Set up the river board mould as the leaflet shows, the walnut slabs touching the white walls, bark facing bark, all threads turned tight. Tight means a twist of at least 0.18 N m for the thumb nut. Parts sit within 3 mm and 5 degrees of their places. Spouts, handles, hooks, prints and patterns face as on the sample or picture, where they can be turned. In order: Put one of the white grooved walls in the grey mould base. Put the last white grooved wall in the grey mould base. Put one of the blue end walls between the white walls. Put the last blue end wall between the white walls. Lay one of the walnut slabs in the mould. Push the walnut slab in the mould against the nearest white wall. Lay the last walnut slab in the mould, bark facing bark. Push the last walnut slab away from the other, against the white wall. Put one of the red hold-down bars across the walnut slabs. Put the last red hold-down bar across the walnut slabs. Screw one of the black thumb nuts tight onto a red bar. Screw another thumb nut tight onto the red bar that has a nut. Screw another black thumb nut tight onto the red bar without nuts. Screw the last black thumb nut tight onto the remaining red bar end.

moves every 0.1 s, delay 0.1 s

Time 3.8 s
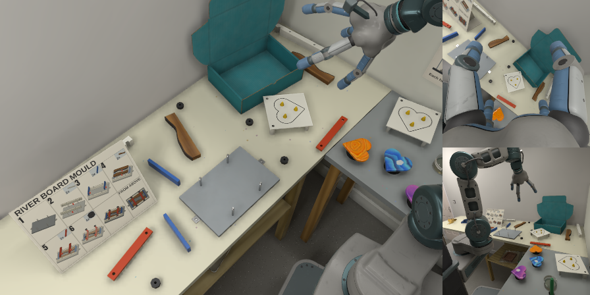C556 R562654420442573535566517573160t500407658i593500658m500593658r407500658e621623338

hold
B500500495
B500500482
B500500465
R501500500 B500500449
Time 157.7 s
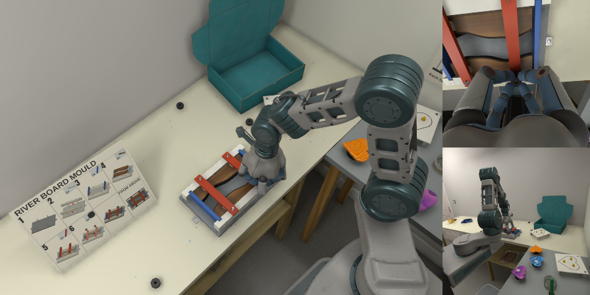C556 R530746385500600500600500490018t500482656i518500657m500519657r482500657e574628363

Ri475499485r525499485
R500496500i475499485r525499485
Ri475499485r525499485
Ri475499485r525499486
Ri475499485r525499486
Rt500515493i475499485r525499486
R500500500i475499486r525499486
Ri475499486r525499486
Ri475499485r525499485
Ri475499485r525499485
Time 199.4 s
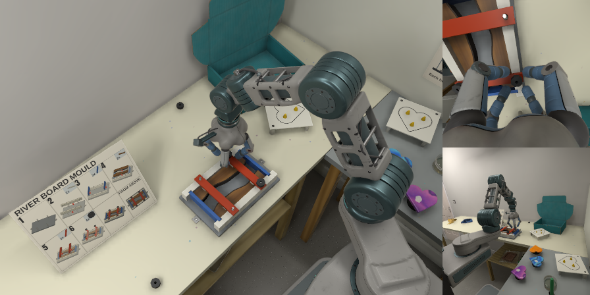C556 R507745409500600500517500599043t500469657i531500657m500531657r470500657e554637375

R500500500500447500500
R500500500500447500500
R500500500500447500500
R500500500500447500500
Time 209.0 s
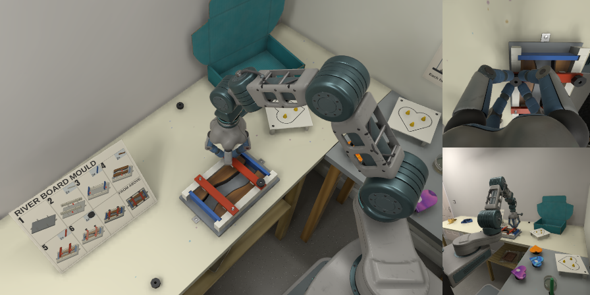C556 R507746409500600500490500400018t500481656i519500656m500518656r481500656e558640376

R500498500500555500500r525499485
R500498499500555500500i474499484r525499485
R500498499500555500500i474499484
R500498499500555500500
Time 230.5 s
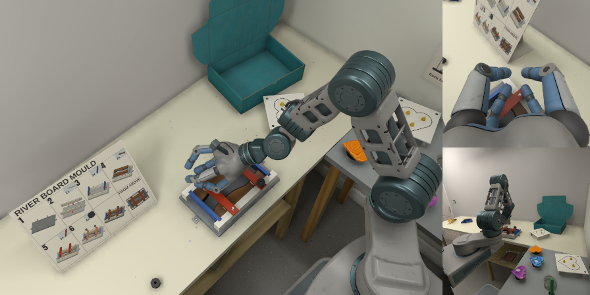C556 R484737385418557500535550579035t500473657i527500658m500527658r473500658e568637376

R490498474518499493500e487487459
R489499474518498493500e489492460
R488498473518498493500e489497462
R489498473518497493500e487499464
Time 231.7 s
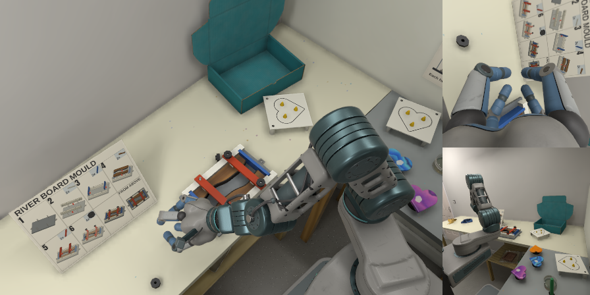C556 R471736349429567522514483598036t500473658i527500658m500528658r473500658e554632339

R491499480499491483500
R491499480499491483500
R490500481498491483500
R491501482498491483500
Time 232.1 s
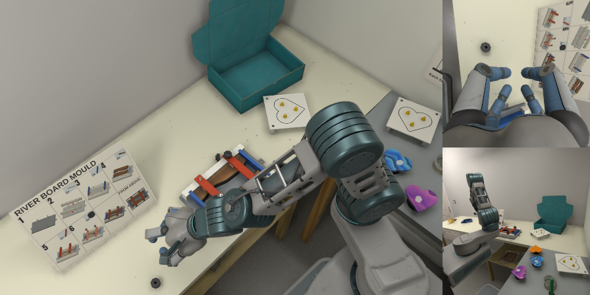C556 R467736338446583512494481598036t500473658i527500658m500528658r473500658e551631340

R491502482498492483500
R491502482498492483500
R490503482498492483500
R491505481498492483500
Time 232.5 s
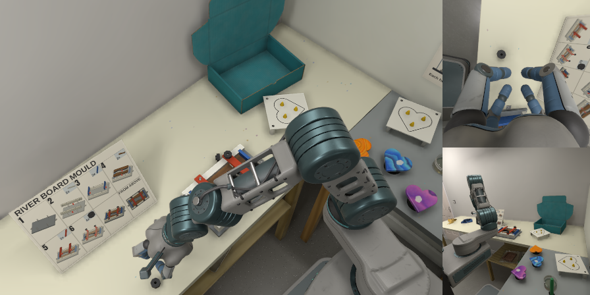C556 R464737331465593506479486597036t500473658i527500658m500528658r473500658e542633338

R491508481498492484500
R491511483499492485500
R493513486499492486500
R496514490499494490500
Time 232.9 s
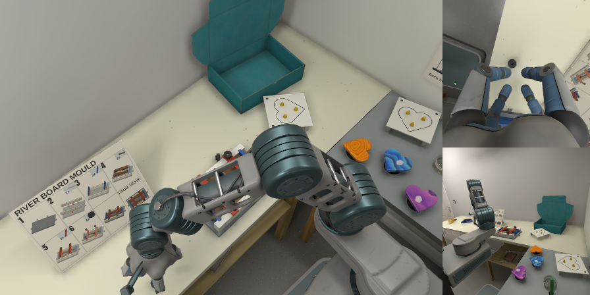C556 R461740322491600501463496593036t500473658i527500658m500528658r473500658e528639334

R498512496499497495500
R499507499
hold
hold
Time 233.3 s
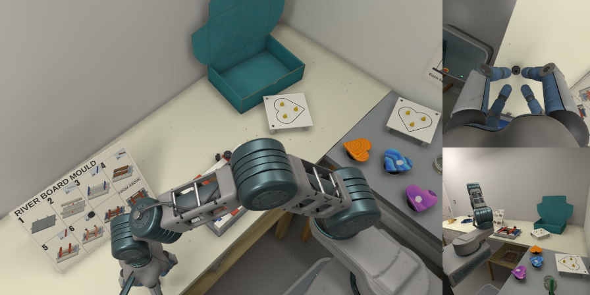C556 R460745319501600500458500591036t500473658i527500658m500528658r473500658e521644332

hold
hold
R501508500
R501517500
R501523500
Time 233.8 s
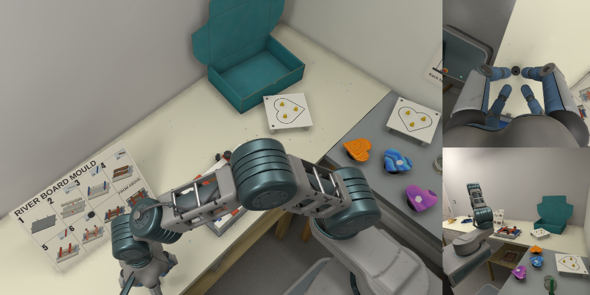C556 R460746319500600500458500591036t500473658i527500658m500528658r473500658e520644332

R501524500501500501500t500505500i495500500m500494500r506500500
R501520500
R500514500t500505500i495500500m500494500r506500500
R500507500t500505500i495500500m500494500r506500500
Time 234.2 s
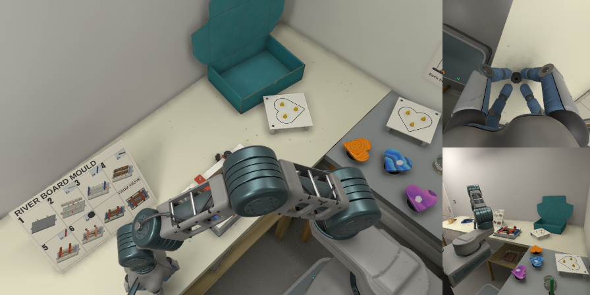C556 R460756319500600501458499591029t500476658i524500658m500524658r477500658e517648331

Rt500505500i495500500m500495500
Rt500503498i494500497m500494497r506500497
Rt500508496i487500494m500487493r513500493
Rt500512493i481500489m500480488r520500488
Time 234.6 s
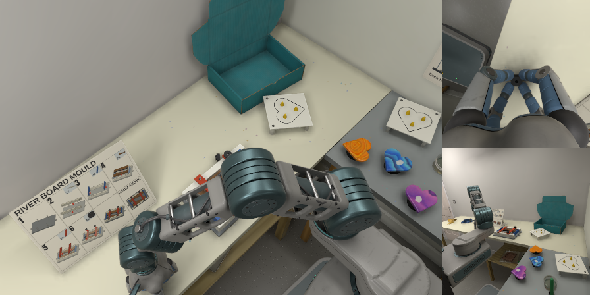C556 R460758319500600501458499591020t500480658i520500658m500520658r481500658e517649330

Rt500512494i480500489m500480489r520500489
Rt500512494
hold
R501498501
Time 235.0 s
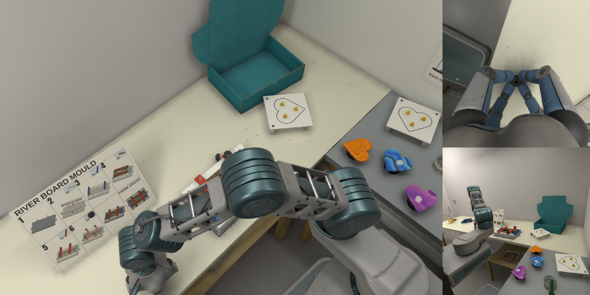C556 R460758319500600501458499591018t500481656i519500657m500518657r482500657e517649330

R504491503
R508483507500498500500
R519481517499494500500
R531482527499489500500
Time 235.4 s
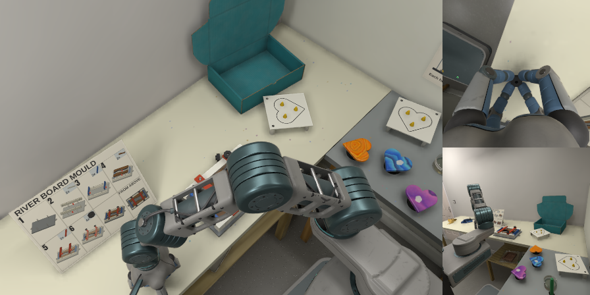C556 R462754320499600501457499590018t500481656i519500657m500518657r482500657e519646332

R538485533500486499500
R539488534500484499500
R540490534500483499500
R541490535500483499500
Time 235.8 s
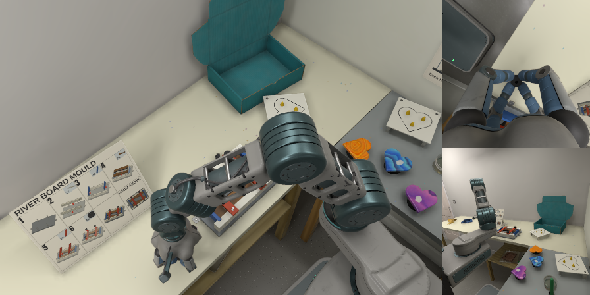C556 R476748333499600500440500580018t500481656i519500657m500518657r482500657e533638341

R540490535500482499500
R539491535500482499500
R540491536500483499500
R540491535500484500500
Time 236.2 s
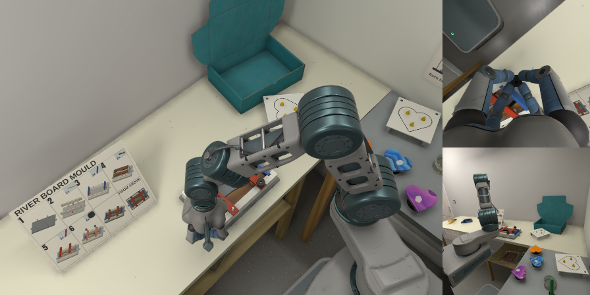C556 R493743349500600500421500562018t500481656i519500657m500518657r482500657e548632350

R536493531500487500500
R531495527500490499500
R521500518500493499500
R510505509500493499500
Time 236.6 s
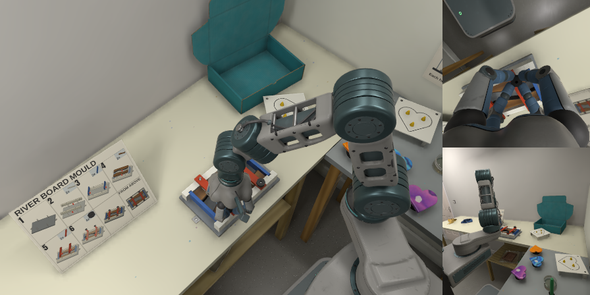C556 R508740363499600499411500545018t500481656i519500657m500518657r482500657e562628355

R503505503501478499500
R500502501501461500500
R500499500500452500500
R500499500500450500500
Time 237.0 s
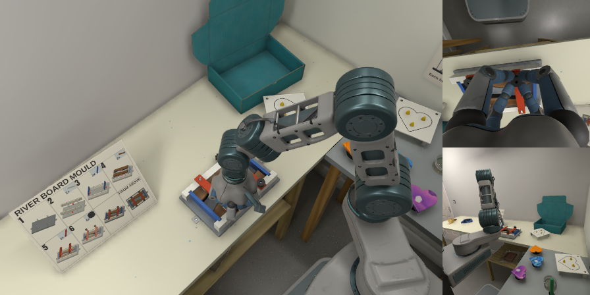C556 R511742366500600500400500505018t500481656i519500657m500518657r482500657e563628356

R499500500500450500500e503503501
R500500499500450500500
R501500500500450500500
R499500500500450500500
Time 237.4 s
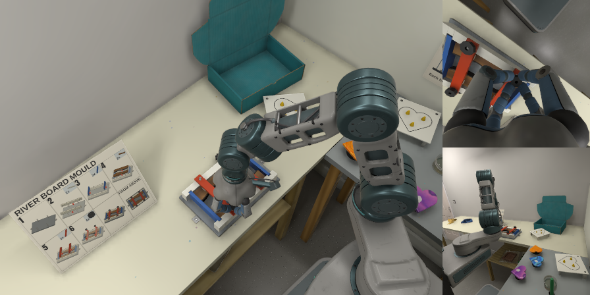C556 R511742366500600500423500436018t500481656i519500657m500518657r482500657e564629357

R499500500500450500500
R500500500500450500500
R500500500500450500500
R500500500500450500500
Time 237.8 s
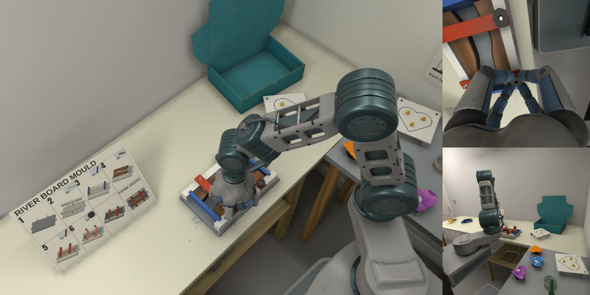C556 R510742366500600500478500403018t500481656i519500657m500518657r482500657e564629357

R500500500500449501500
R500500500500449501500
R501500500500450500500
R500500500500454500500
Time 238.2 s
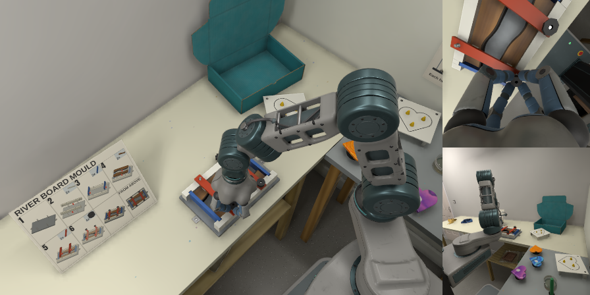C556 R510742366500600500558500418018t500481656i519500657m500518657r482500657e564629357

R500500500500471500500
R500500500500489500500
hold
hold
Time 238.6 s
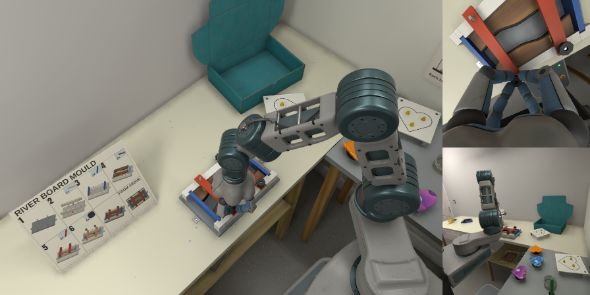C556 R510742366500600500583500444018t500481656i519500657m500518657r482500657e564630357

R500500500500500500500t500514493i477499486m500477487r523499487
Rt500516491i473499483m500474484r526499484
R500502500m500473483r527499483
R500504500t500517491i472499483
R501505500
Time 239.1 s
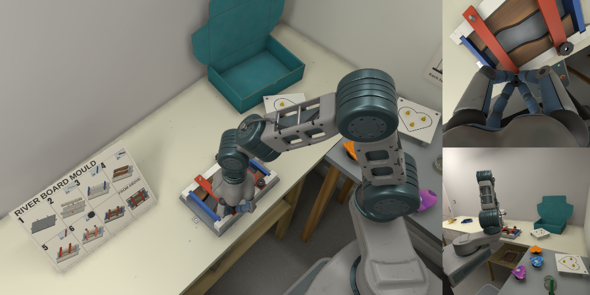C556 R510742366500600500583500444017t500482656i519500656m500518657r482500657e564630357

R501505500
R500505500
R499505500
R500505501
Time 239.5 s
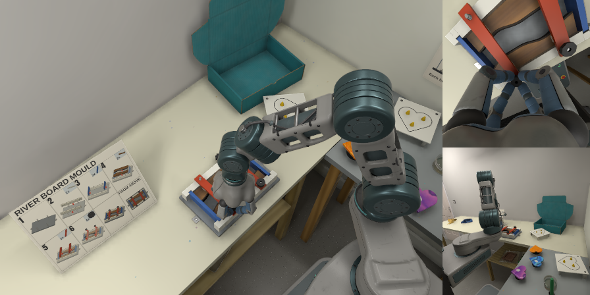C556 R510744366500600500583500444017t500482656i519500656m500518657r482500657e563630357

hold
R500500500
hold
hold
hold
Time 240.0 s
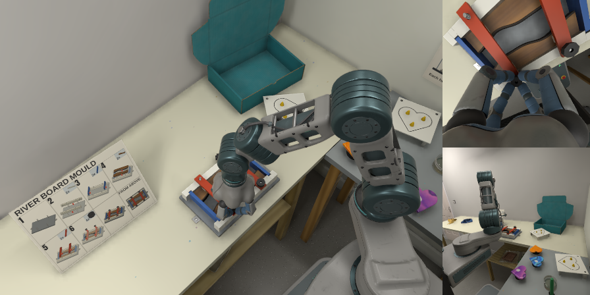C556 R510745366500600500583500444017t500482656i519500656m500518657r482500657e562631357

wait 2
R500500501500522500500
R500500501500543500500
R500500500500552500500
R500500500501553500500
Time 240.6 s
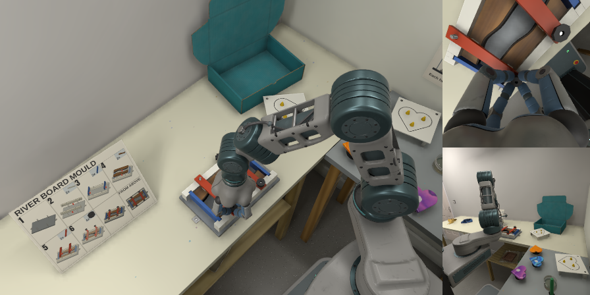C556 R510745366500600500554500416017t500482656i519500656m500518657r482500657e562630357

R500501500500554500500
R500501500500553500500
R501501500500553500500
R501501500500553500500
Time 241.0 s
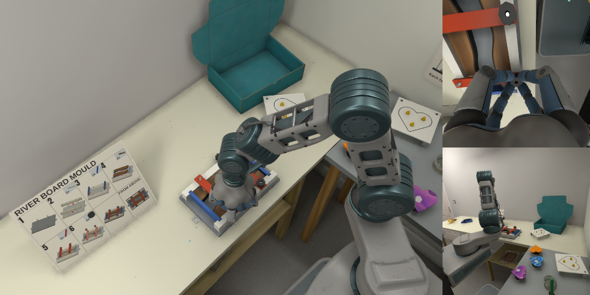C556 R510745366500600500488500401017t500482656i519500656m500518657r482500657e561630357

R500501500500553500500
R500501500500553499500
R500501500500553499500
R500501500500553500500e501500500
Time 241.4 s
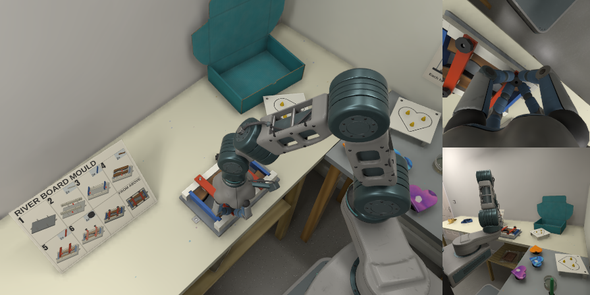C556 R510745366500600500416500446017t500482656i519500656m500518657r482500657e560629357

R500501500500553500500
R500501500500553500500
R500501500500553500500
R500501500500553500500
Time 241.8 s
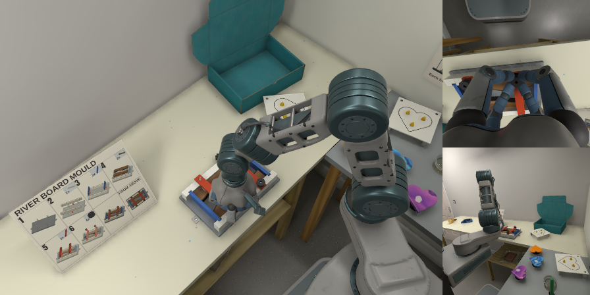C556 R510745366500600500401500512017t500482656i519500656m500518657r482500657e560629356

R500501500499553500500
R500501500500553500500
R500501500500553500500
R500501500500554500500
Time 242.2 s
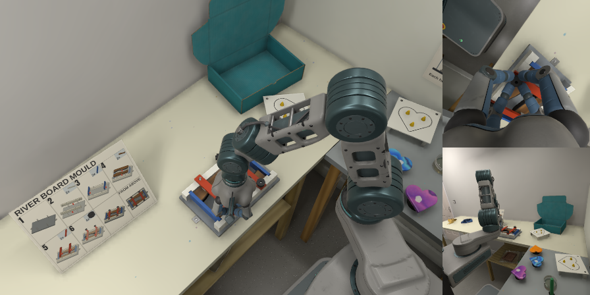C556 R511745366500600500446500584017t500482656i519500656m500518657r482500657e559628356

R500501500500554500500
R500501500500553500500e500500500
R500501500500553500500
R500501500500553500500
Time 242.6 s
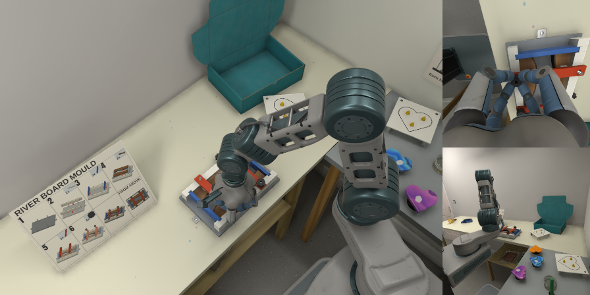C556 R511745366500600500522500597017t500482656i519500656m500518657r482500657e559628355

R500501500500553500500
R500501500500553500500t500512494i478499488m500479489r521499488
R500501500500553500500t500504498i492500496m500493496r507500496
R500501500500550500500t500499500i501500500m500501500r499500500
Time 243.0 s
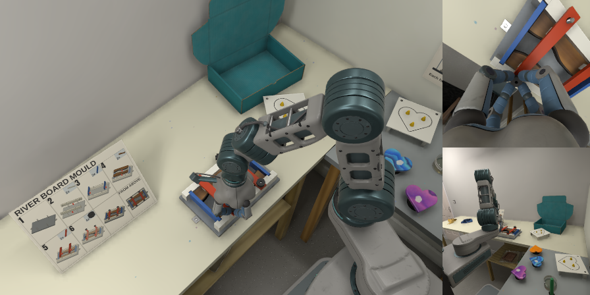C556 R511745366500600500585500553018t500481656i519500657m500518657r482500657e558627355

R500501500500531500500t500497500i503500500m500503500r497500500
R500501500500512500500t500495500i505500500m500505500r495500500
Rt500489500i511500500m500511500r488500500
hold
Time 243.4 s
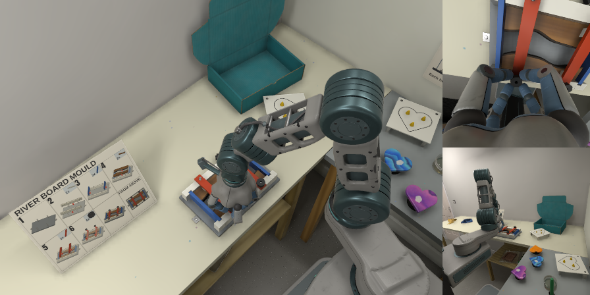C556 R511746366500600500599500517026t500477656i523500657m500522657r478500657e557626354

Rt500494501i506500501r493500501
R500499501500489500500t500499501
R500499501500469500500
R500500500500454500500
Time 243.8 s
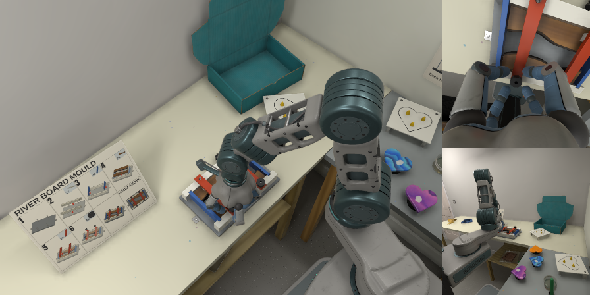C556 R510746366500600500596500529043t500469657i531500658m500531657r469500658e557627354

R500500500500448500500e504503504
R500500500500447500500
R500500500500447501500
R499500500500447501500
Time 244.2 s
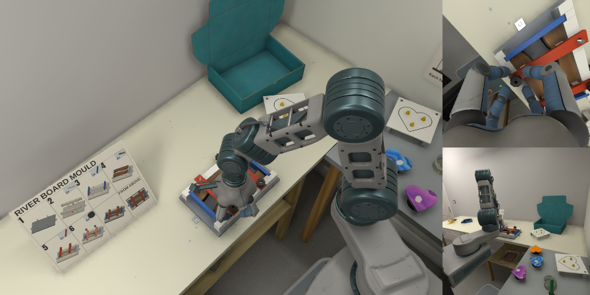C556 R511746366500600500549500587042t500470657i531500658m500531657r469500658e558627355

R500499500500447500500
R501499500500447500500
R500500500500447500500
R500500500500447500500
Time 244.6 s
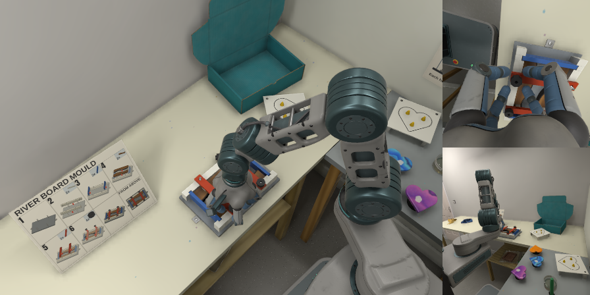C556 R510745366500600500473500596042t500470657i531500658m500531657r469500658e559628356

R500500500500447500500
R500500500500447500500
R500500500500447500500
R500500500500447500500
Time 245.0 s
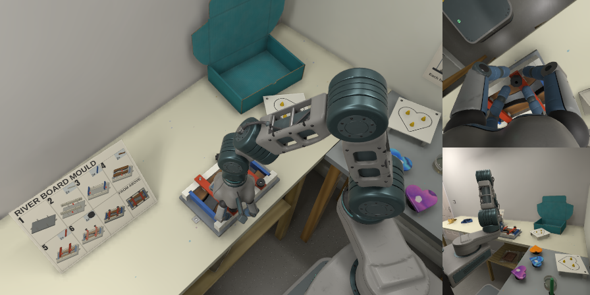C556 R510745366500600500418500557042t500470657i531500658m500531657r469500658e560628356

R500499500500447500500
R500499500500447500500
R500500500500447500500
R500500500500447500500
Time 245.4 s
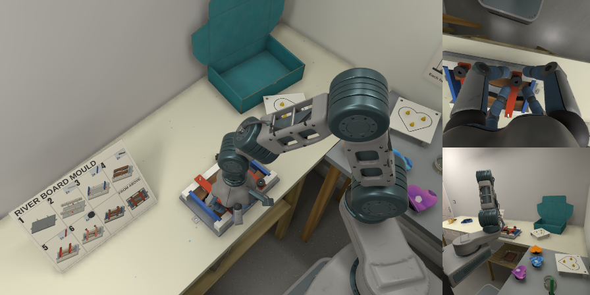C556 R510745366500600500404500473042t500470657i531500658m500531657r469500658e560629357

R500500500501447500500
R500500500501447500500
R500500500500447500500
R500500500500447500500
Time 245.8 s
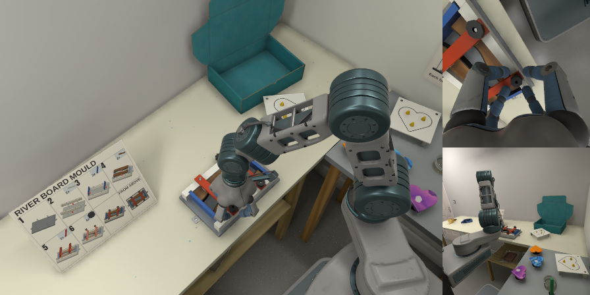C556 R510745366500600500451500413042t500470657i531500658m500531657r469500658e561629357

R500499500500447500500
R500499500500448500500e504503501
R500500500500448500500
R501500500500447500500t500511500i489500500m500490501r512500500
